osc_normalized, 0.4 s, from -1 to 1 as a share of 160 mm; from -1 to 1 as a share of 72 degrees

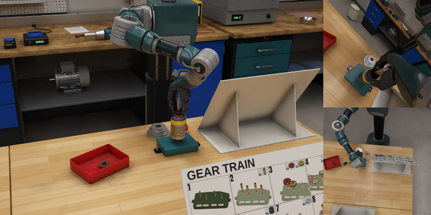R 539 -77 1018, 0 1 -100, -92 -38 0, 32, tips 15 23 124, 24 70 125, 6 70 125, -10 41 65, -21 39 59. Base. Camera 1736 -421 1583, -89 21 -41, 22 97 1

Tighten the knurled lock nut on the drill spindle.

[-0.004, -0.003, -0.002, -0.001, -0.003, -0.303, 0.71, 0.006, 0.045, -0.011, -0.004, -0.037, -0.008, 0.000, -0.028, -0.007, 0.000, 0.000, -0.017, 0.002, 0.000, -0.015, 0.000, 0.000, 0.000]
